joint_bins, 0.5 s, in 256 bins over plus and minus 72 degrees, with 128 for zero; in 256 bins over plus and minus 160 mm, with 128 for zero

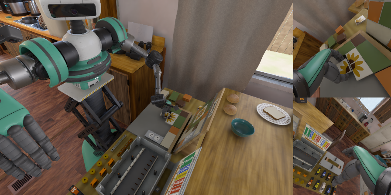R joints -5 94 48 103 93 -91 16, 408 -435 1291, 0 -1 -100, 100 0 0, 96, tips 15 -12 123, 21 106 124, 4 106 125, -13 107 122, -28 104 102. L joints 56 31 -80 92 40 -113 148, 438 185 830, 0 -1 -100, 1 -100 1, 47, tips 15 -15 124, 24 -77 125, 7 -78 125, -10 -42 56, -22 -41 51. Torso joints 323. Base. Camera 680 -458 1556, -39 64 -66, 85 53 2

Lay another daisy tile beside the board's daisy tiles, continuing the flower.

128 128 128 128 128 128 128 255 128 128 128 128 128 128 128 128 128 128 128 128 128 128 128 128 127 128 126 127 128 128 145 127 136 129 128 122 128 128 122 129 128 129 128 128 128 128 128 128 128 128
